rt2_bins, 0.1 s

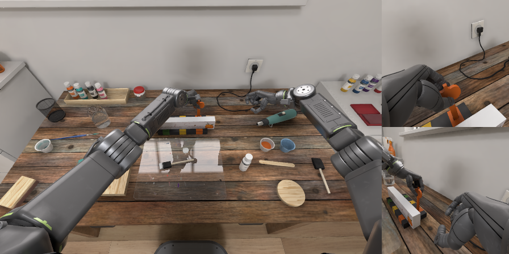R 642 -245 922, -10 59 -80, 88 43 21, 12, tips 15 22 91, 15 57 91, 5 37 62, -8 34 55, -18 33 50. L 702 -36 878, 5 -48 -88, -100 4 -7, 5, tips 12 -28 105, 20 -46 105, 5 -44 106, -8 -34 54, -18 -33 49. Base. Head 0 52. Camera 131 -2 1439, 62 0 -79, 0 -100 0

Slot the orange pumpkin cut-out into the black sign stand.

0 128 128 128 128 128 128 214 128 128 128 128 128 128 128 128 128 128 128 128 128 128 128 128 128 127 128 128 128 247 128 128 128 128 128 128 128 128 128 128 128 128 128 128 128 128 128 128 128 128
